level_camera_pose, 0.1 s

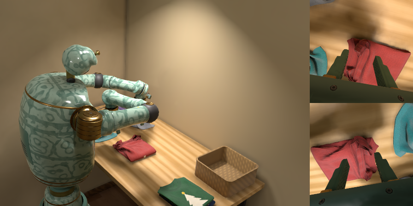R -169 908 1581, 11 99 11, -66 -1 75, 50. L -40 908 1691, 0 100 1, 64 1 -76, 49. Base. Camera 1041, 2 42 91, 100 -6 0
R458727645511599511434499575050 L490727673500600501564501424049 B500500500

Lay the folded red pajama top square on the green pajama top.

R460727643511599511434499575042 L491727671500600501564500424042
